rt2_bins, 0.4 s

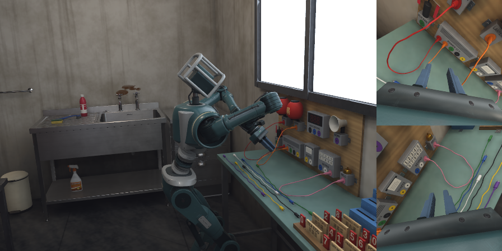R 396 -163 184, 58 -43 -69, -72 -67 -19, 21. L 446 128 194, 72 11 -68, 37 -89 25, 40. Base. Camera -369 -1802 717, 19 96 -22, 98 -20 -4

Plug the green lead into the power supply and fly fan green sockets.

0 133 52 114 123 138 94 206 105 93 98 142 133 149 163 128 128 128
